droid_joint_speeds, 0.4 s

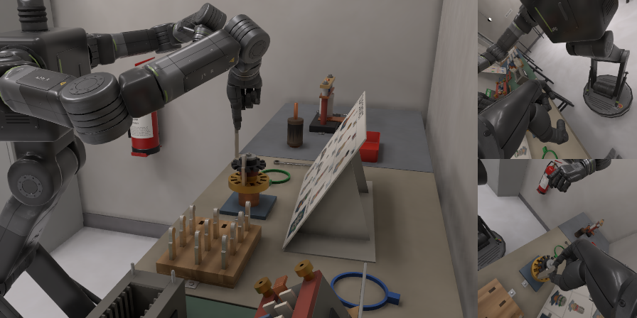R joints 86 38 -67 77 114 -87 -54, 501 -152 1146, 0 2 -100, -8 100 2, 4, tips 15 32 124, 17 59 126, 7 44 64, -10 41 57, -21 40 52. L joints 92 54 -75 108 129 -88 -63, 340 170 1151, 0 0 -100, 51 86 0, 30, tips 16 -16 107, 16 -78 108, 6 -43 74, -10 -40 66, -21 -39 59. Torso joints 376. Base. Camera 554 -1136 1430, -5 93 -36, 100 5 -1

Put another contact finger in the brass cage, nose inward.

[-0.06, -0.39, -0.03, -0.58, -0.06, -0.16, -0.53, 1.00, 0.003, 0.000, 0.000, 0.000, 0.000, 0.000, 0.000, 0.000, 0.000, 0.001, 0.004, -0.003, -0.001, 0.003, -0.003, 0.00, 0.00, 0.00, 0.01, 0.00, 0.00, 0.01, 0.69, 0.000, 0.000, 0.000, 0.000, 0.000, 0.000, 0.000, 0.000, 0.000, 0.000, 0.000, 0.000, 0.000, 0.000, 0.000, 0.001, 0.000, 0.000, 0.000]
